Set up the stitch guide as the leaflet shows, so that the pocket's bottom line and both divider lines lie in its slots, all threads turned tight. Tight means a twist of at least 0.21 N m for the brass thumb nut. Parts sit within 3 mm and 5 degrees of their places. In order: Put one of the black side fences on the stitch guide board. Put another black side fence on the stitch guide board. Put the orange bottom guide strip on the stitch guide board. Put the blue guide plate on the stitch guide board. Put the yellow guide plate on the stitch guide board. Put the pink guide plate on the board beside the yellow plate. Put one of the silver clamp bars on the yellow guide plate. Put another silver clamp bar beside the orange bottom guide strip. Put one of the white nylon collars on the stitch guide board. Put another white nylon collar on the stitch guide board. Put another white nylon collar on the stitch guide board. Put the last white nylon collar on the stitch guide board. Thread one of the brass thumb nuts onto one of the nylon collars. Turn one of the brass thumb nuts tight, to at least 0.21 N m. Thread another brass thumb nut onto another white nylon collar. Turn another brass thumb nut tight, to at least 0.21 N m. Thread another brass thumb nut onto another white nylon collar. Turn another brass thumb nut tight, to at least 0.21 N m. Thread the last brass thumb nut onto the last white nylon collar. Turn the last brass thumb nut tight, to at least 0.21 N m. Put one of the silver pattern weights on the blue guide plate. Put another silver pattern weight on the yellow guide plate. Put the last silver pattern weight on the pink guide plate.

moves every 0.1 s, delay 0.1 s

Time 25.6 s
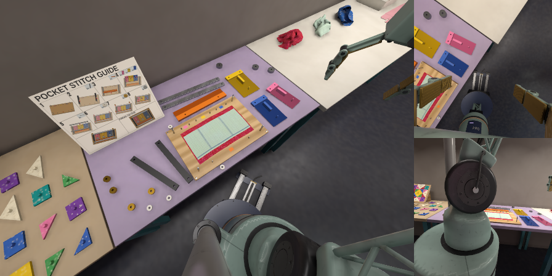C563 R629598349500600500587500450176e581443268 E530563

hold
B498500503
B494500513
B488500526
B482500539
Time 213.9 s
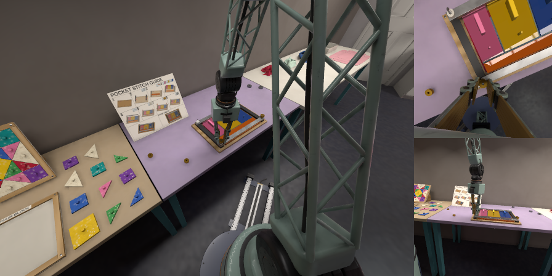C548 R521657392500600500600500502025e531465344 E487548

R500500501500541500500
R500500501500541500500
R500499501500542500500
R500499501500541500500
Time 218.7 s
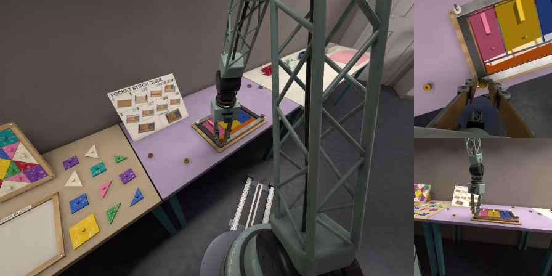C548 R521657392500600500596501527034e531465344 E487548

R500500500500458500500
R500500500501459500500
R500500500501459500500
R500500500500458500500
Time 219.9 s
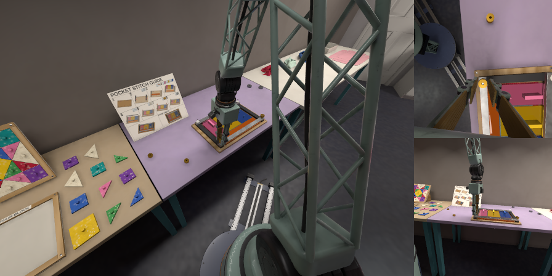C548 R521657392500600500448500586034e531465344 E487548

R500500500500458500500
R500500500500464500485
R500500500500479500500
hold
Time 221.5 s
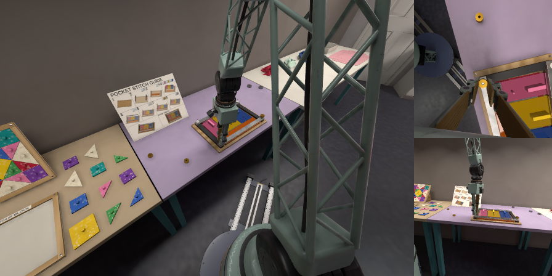C548 R521657392500600500479500598025e531465344 E487548

R499500501500543500500
R499500501500542500500
R499500501500542500500
R499500501500543500500
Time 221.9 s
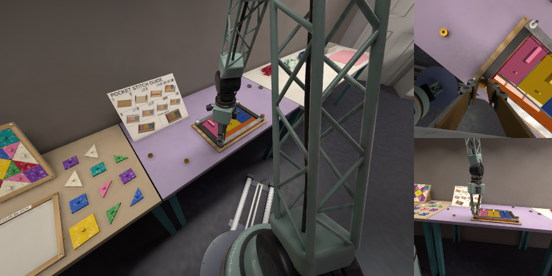C548 R521657392500600500541500591025e531465344 E487548

R499500501500542500500
R499499501500542500500
R499499501500541500500
R500499501500541500500
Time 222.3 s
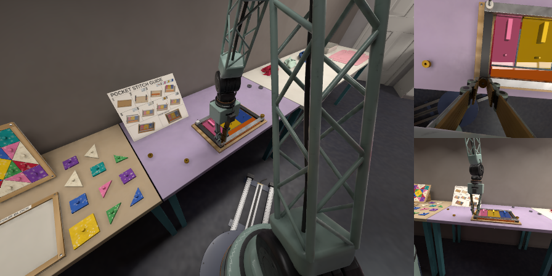C548 R521657392500600499586500551025e531465344 E487548

R500499501500541500500
R500499501501541500500
R500499501501541500500
R500499501500541500500
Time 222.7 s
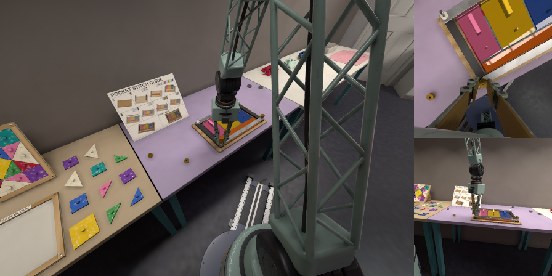C548 R521657392500600500600500493025e531465344 E487548

R500499501500541500500
R500499501500542500500
R500499501500541500500
R500499501500541500500
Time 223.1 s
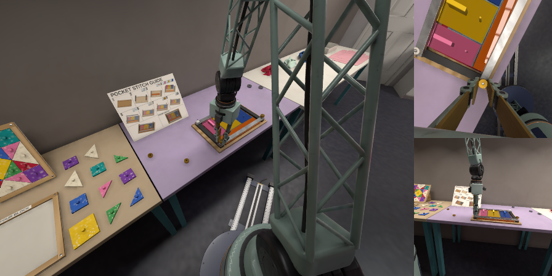C548 R521657392500600500578500437025e531465344 E487548

R500499501500541500500
R500499501500542500500
R500499501500541500500
R500499501500541500500
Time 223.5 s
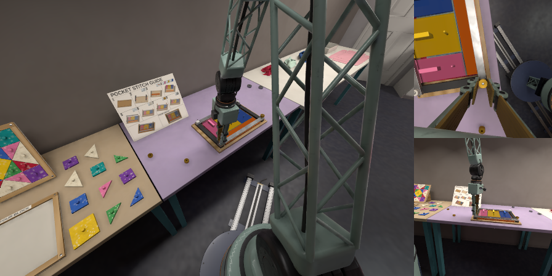C548 R521657392499600500528500404025e531465344 E487548

R500499501500541499500
R500499501500541499500
R500499501500541500500
R501499500500541501500
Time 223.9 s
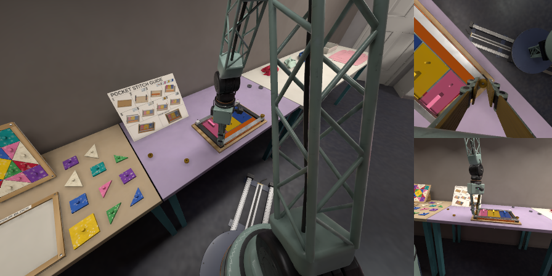C548 R521657392501600500470500405025e530465344 E487548

R501499500500541500500
R501499500500541499500
R500499500500541500500
R500499500500535500500
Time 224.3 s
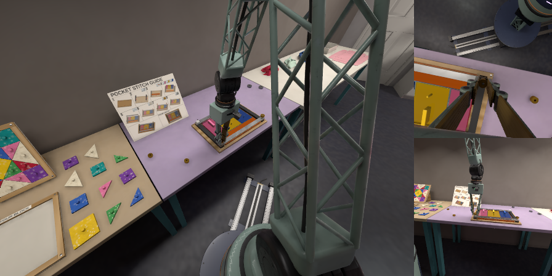C548 R521657392500600500421500439025e531465344 E487548

R500499500500520500500
hold
hold
hold
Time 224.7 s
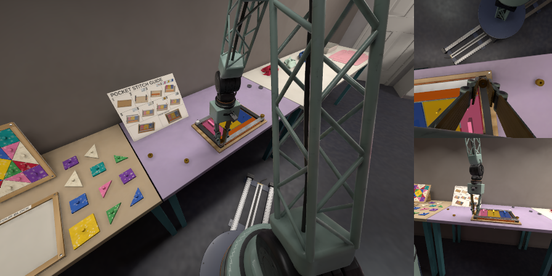C548 R521657392500600500408500460025e531465344 E487548

hold
hold
R500498500
hold
hold
R500498500500500500510
R500498500500500500509
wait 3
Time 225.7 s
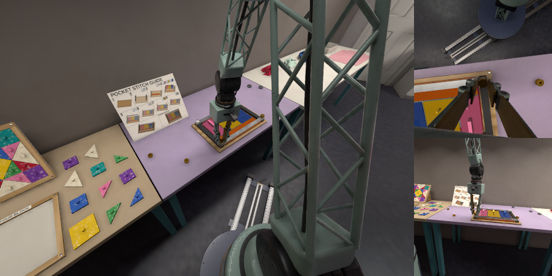C548 R521657392500600500408500460035e531465344 E487548

hold
R500500500500497500500
R500501500500490500500
R500501500500481500500
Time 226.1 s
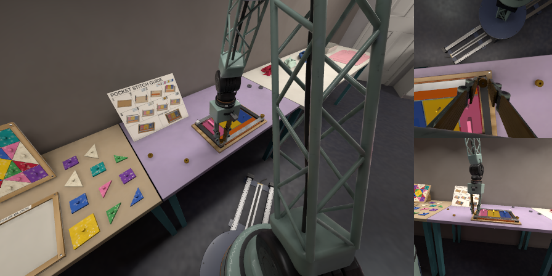C548 R521657392500600500410500457034e531465344 E487548

R500501500500469500500
R500500500500461500500
R500500500500458500500
R500500500500459500500
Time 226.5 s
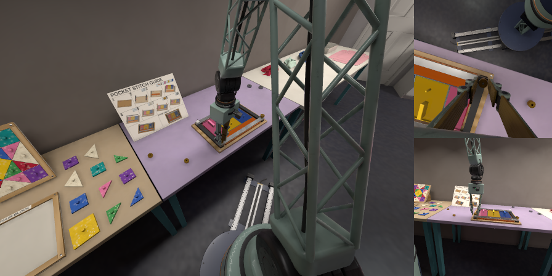C548 R521657392500600500439500421034e531465344 E487548

R500500500500459500500
R500500500500458500500
R500500500500458500500
R500500500500458500500
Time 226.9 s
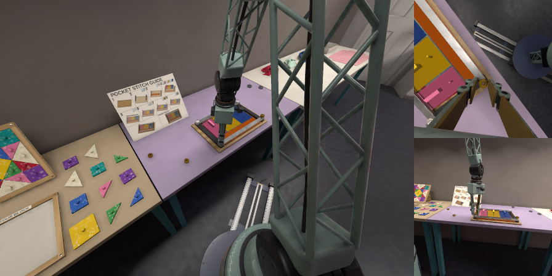C548 R521657392500600500495500400034e531465344 E487548

R500500500500458500500
R500500500500459501500
R500500500500459501500
R501500500500458500500
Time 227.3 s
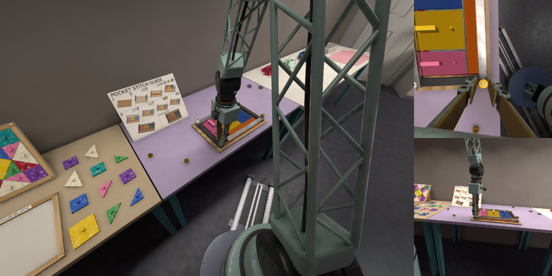C548 R521657392499600500553500415034e531465344 E487548

R500500500500458500500
R500500500500458500500
R500500500500458500500
R500500500500458500500
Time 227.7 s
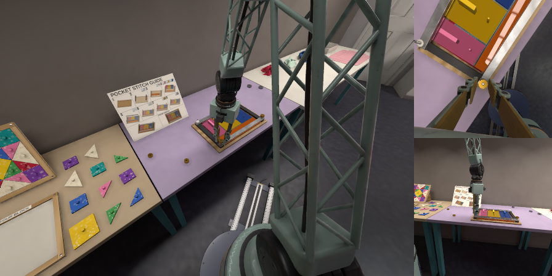C548 R521657392500600500592500462034e531465344 E487548

R500500500500459500500
R500500500500459500500
R500500500500458500500
R500500500500458500500
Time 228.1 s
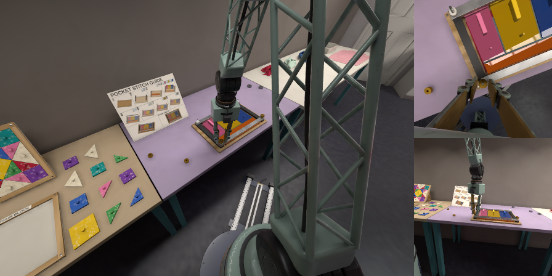C548 R521657392500600500598500521034e531465344 E487548

R500500500500458500500
R500500500501458500500
R500500500501459500500
R500500500500459500500
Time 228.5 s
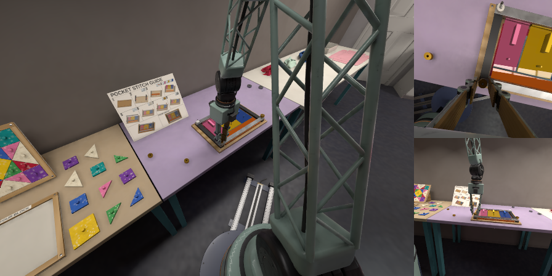C548 R521657392500600500567500574034e531465344 E487548

R500500500500458500500
R500500500500458500500
R500499500500459500500
R500500500500459500500
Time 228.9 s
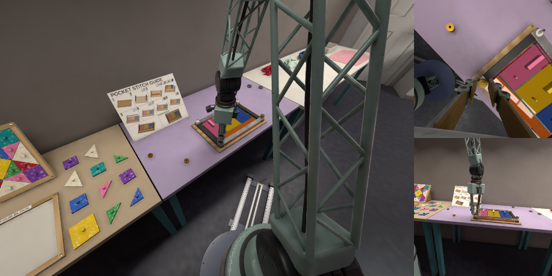C548 R521657392500600500513500599034e531465344 E487548

R500500500500458500500
R500500500500458500500
R500500500500459500500
R500500500500459500500
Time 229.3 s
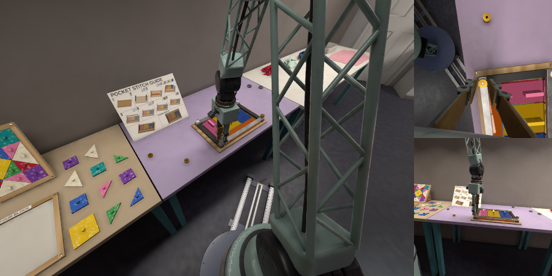C548 R521657392500600500454500589034e531465344 E487548

R500500500500458500500
R500500500500458500500
R500500500500465500485
R500500500500481500500
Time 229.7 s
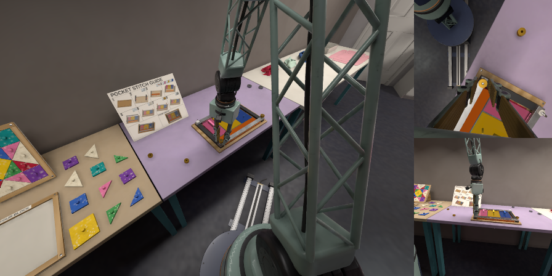C548 R521657392500600500411500546034e531465344 E487548

R500500500500494500500
hold
hold
hold
R500500500500507500500
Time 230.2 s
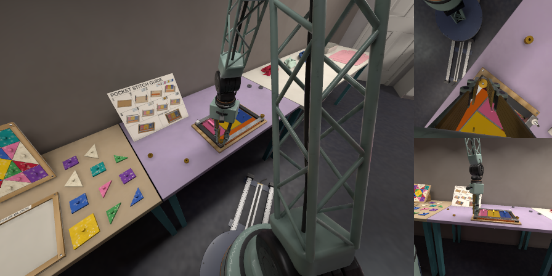C548 R521657392500600500407500537025e531465344 E487548

R500500500500523500490
R500500500500537500500
R500500500500542500500
R500500500500543500500
